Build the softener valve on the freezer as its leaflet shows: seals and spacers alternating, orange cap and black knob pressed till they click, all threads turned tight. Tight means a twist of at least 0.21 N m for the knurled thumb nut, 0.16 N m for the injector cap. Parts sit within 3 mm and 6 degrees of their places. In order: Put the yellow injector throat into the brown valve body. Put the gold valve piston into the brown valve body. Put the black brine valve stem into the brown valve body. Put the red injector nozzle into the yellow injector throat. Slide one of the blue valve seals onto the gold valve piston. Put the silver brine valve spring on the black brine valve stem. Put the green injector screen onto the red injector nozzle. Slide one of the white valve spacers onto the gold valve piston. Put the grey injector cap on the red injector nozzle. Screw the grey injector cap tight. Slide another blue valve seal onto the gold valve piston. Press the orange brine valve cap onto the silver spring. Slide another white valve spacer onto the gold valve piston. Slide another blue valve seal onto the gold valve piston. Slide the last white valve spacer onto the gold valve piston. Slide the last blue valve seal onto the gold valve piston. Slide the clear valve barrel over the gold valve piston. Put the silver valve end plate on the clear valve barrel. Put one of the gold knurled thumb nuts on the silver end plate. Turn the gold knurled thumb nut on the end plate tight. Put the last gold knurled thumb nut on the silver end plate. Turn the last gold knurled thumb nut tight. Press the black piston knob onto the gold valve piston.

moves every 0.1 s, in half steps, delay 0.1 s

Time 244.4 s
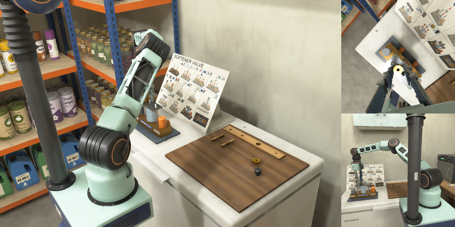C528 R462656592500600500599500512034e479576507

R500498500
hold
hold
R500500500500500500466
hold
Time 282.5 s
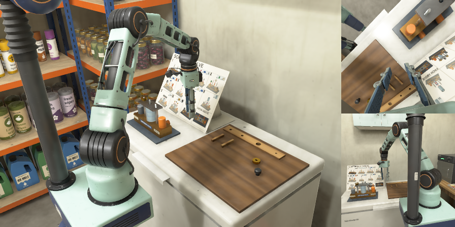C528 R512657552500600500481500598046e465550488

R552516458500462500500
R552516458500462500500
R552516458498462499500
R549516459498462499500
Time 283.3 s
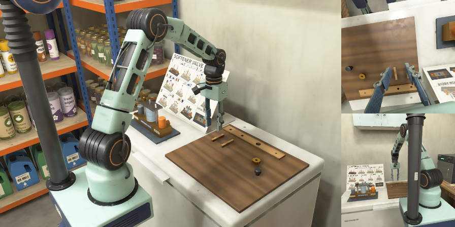C528 R534664533500600500430500572046e479550481

R552516458500464500500
R549516459500464500500
R550516457500462500500
R550516457500462500500
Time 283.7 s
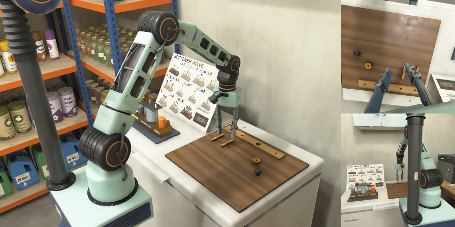C528 R545668524500600500413500549046e486552477

R552516458501462498500
R552514458501462498500
R549516459500464500500
R549518459500464500500
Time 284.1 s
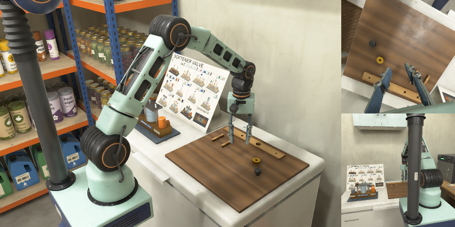C528 R556671514500600500402500522046e494555473

R551518460501462498500
R549520459500464500500
R538524468500476500500
R525526479500486500500
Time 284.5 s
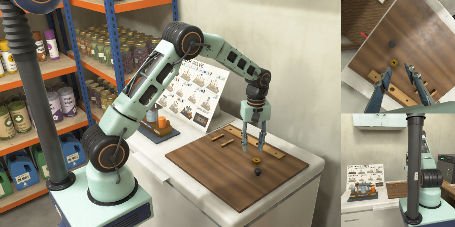C528 R567675505499600500400499495046e502559468

R513516489
hold
R500500500
hold
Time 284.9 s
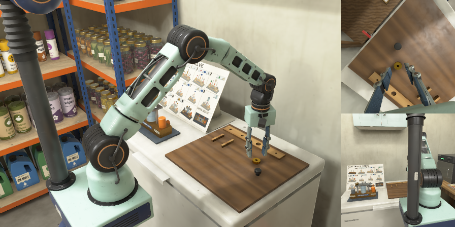C528 R569678503499600500400499491046e506561467

hold
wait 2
R500518500
R500534500
R500540500
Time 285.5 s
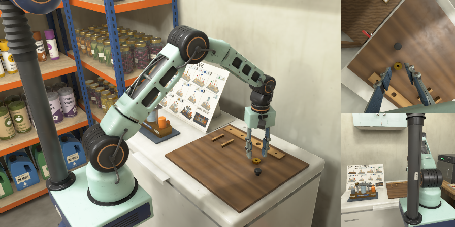C528 R569681503499600500400499491046e506562467

R500534500
R500520500
hold
hold
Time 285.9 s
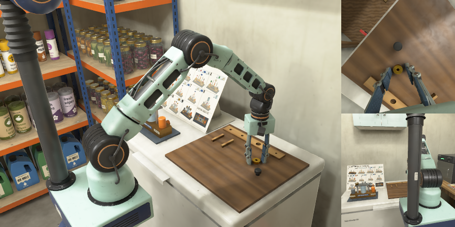C528 R570687503499600500400499491046e509565468

hold
R500500500501500498460
R500500500501500498460
R500500500500500500460
R500500500500500500461
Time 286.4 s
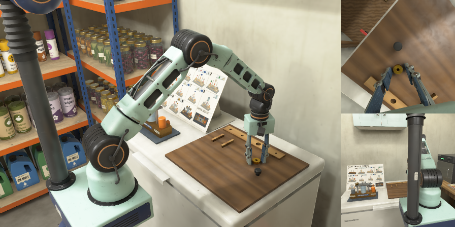C528 R569687503500600500400500491039e508565468

R500500500
hold
R500496500
R499480502500498500500
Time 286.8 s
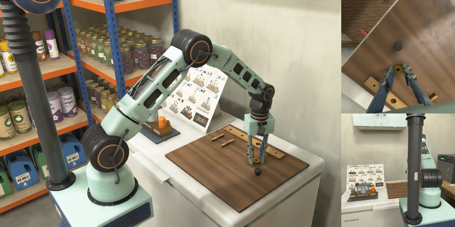C528 R570687503500600500400500491028e508565468

R495464504500494500500
R487456508499482502500
R478458517499470502500
R469466522500464500500e476476503
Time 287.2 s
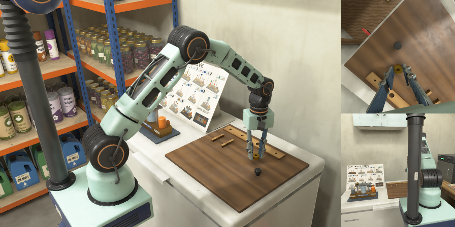C528 R568680504500600500401500484028e506561467

R464474526500462500500
R460480528500462500500
R459484530500464500500
R458484531500464500500
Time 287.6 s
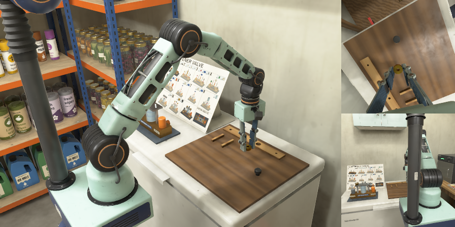C528 R561674510500600500410500457028e501557467

R458486529499462502500
R459486530500462503500
R459486530502464501500
R458486529500464500500
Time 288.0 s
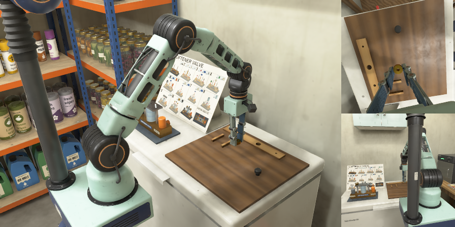C528 R552671517500600500426500433028e497554467

R459484530500464500500
R459484530500464500500
R458486529499464502500
R459486530500462503500
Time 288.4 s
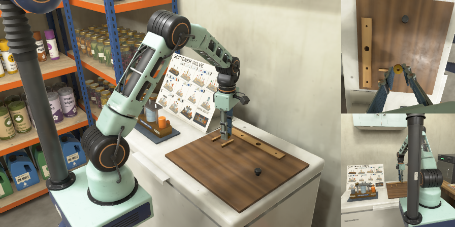C528 R542668523501600500447500415028e493551467

R462486529502462501500
R460484528500464500500
R458484529500464500500
R456486530500464500500
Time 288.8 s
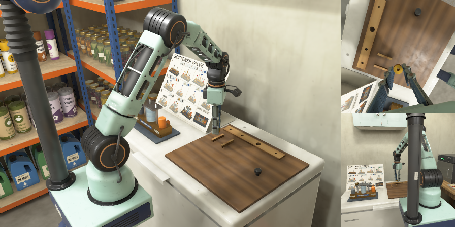C528 R534664530500600500473500404028e491550468

R459486530502464501500
R459486530502464501500
R459486530500462500500
R460486528500464500500
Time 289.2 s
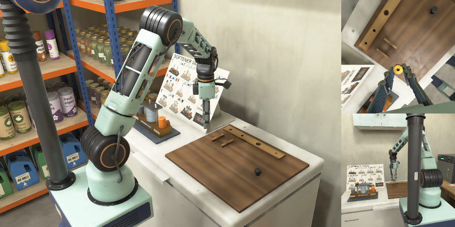C528 R524661536500600500501500400028e489549469

R459484530500464500500
R459484530500464500500
R459486530500462500500
R459486530502462501500
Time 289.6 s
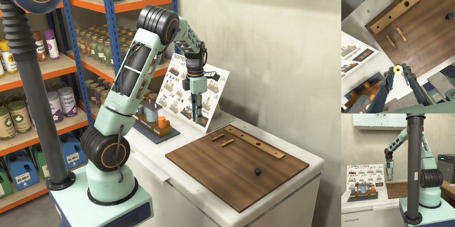C528 R515658543500600500529500404028e487548470

R459486530502464501500
R459484530500464500500
R459486530500464500500
R459486530500464500500
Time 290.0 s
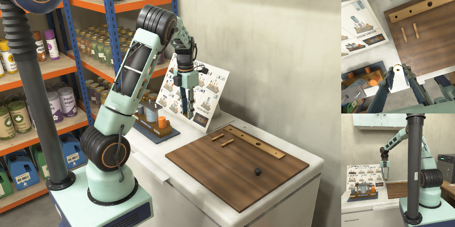C528 R506655550500600500555500417028e485549473

R459486530500462500500
R458486529502462501500
R459486527502464501500
R460484528500464500500
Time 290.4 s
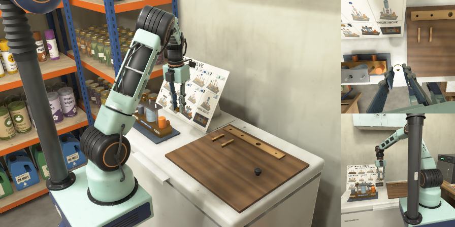C528 R497652556500600500577500436028e485550476

R459486530500464500500
R458486531500462500500
R459486530500462500500
R458484529500464500500
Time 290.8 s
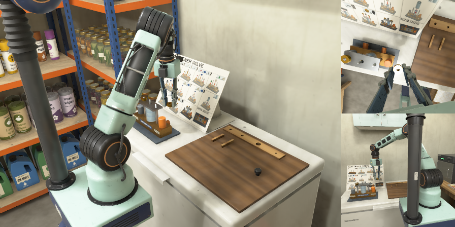C528 R488649563500600500592500460028e484552480

R460486528500464500500
R459488530502464501500
R459492530502466501500
R464500526500476500500
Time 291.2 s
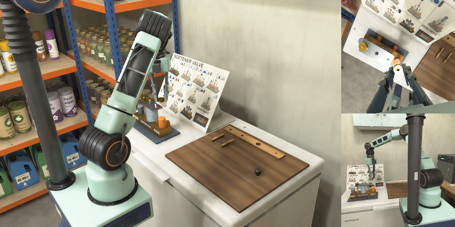C528 R479645569500600500599500487028e483554484

R472508519500486500500
R485508511
hold
hold
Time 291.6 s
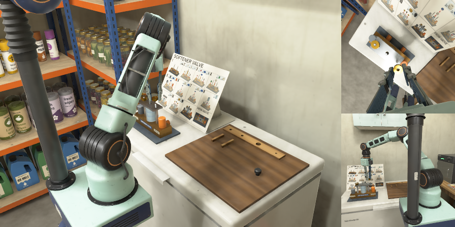C528 R473646574500600500600500500028e481557489

hold
hold
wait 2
R500510510
R499520519
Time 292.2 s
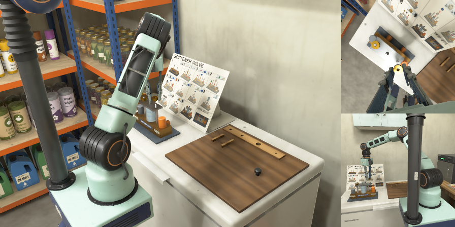C528 R473646574500600500600500500028e481557489

R498526516
R500524507
R502520501
R500516500
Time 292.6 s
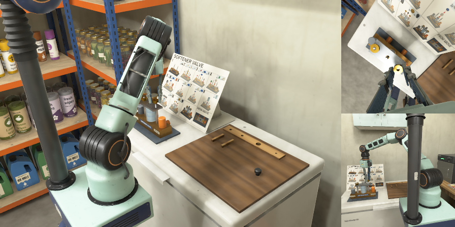C528 R473651577500600500600500500028e482560492

R500516500
R500516500
hold
hold
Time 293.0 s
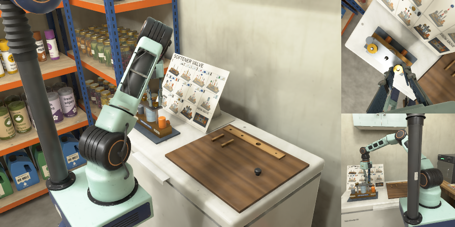C528 R473655577500600500600500500028e482561493

R500504500500544500500
R500504500500590500500
R500504500500606500500
R500504500498610499500
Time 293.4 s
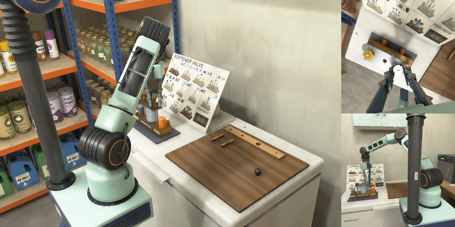C528 R473655577500600501595500468028e480560493

R500504500498608499500
R500504500500610500500
R501504498500610500500
R501504498498608499500
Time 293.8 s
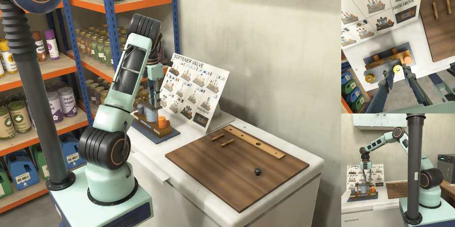C528 R473655577500600501541501409028e474557494

R501504498497608500500
R501504498499608502500
R501504498498610499500
R501504498498610499500
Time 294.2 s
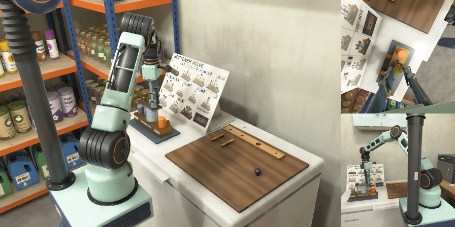C528 R473655577500600501462501408028e469556494

R501504498498610499500
R501504498497608500500
R500504497497606500500
R500504497498608499500
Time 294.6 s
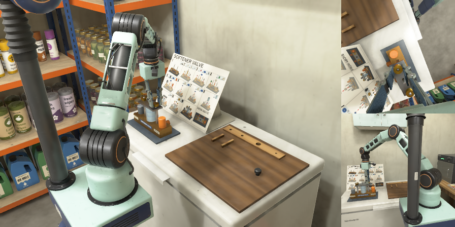C528 R473655577500600500406500466028e463555495

R500504497500608500500
R500504497499608502500
R500504497497608500500
R500504497497608500500
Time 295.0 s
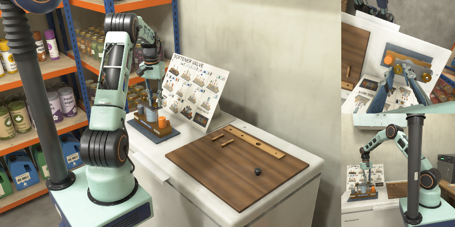C528 R473655577500600501411500545028e458555496

R498504496500608500500e467502506
R498504496500610500500
R497504498498610499500
R498504499498610499500
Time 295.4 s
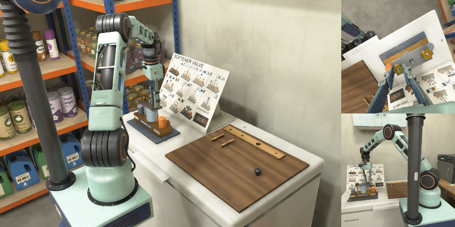C528 R473655577500600501472499596028e451555497

R498504499500608500500
R498504499500610500500
R498504499500608500500
R498504499500606500500
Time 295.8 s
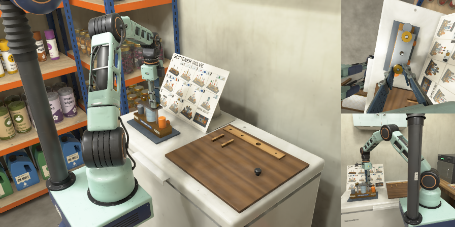C528 R473655577500600501552499585028e446556498

R498504499500608500500
R498504499500610500500
R500504500499610502500
R500504500499602502500
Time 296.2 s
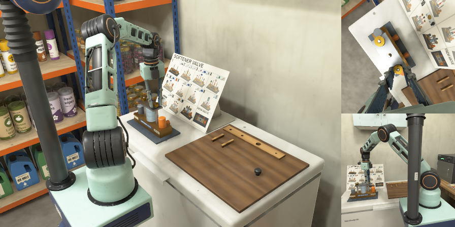C528 R473655577500600501598500522028e440557500

R500504500498562499500
R500504500498522499500
hold
hold
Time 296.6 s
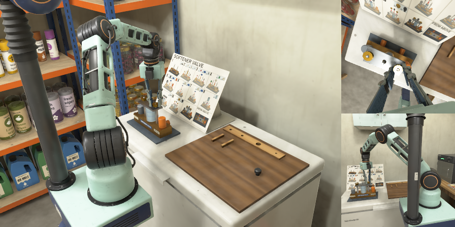C528 R473655577500600500596500473028e437559501

R500504500500500500510
R500504500500500500509
hold
hold
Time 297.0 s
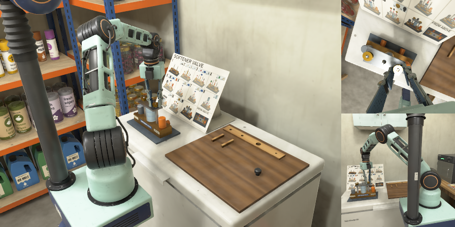C528 R473656577500600500596500473034e437559501

R500500500500494500500
R500500500500456500500
R500500500500414500500
R500498500500396500500
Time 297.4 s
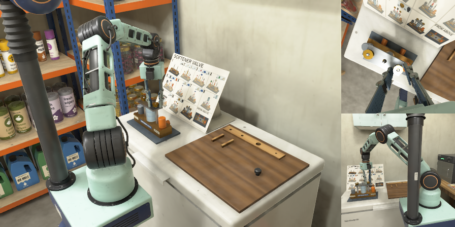C528 R473656577500600500599500488037e438558501

R500498500500392500500
R502500501500394500500
R500500500499394502500
R500500500499394502500
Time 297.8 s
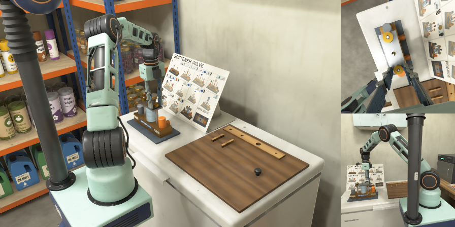C528 R473656577500600500578500563037e444557499

R500500500502392501500
R500500500502392501500
R500500500500394500500
R500500500500392500500e518498498
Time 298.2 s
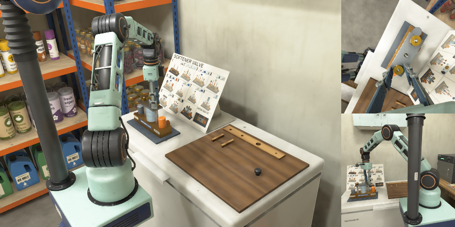C528 R473656577500600500507500600037e450555498

R500500500500394500500
R500500500500394500500
R500500500499394502500
R500500500499392502500
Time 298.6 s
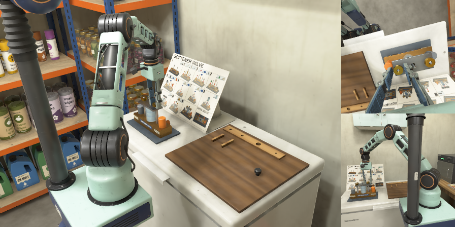C528 R473656577500600500432500573037e454555497

R500500500500392500500
R500500500500394500500
R500500500500392500500
R500500500502394501500
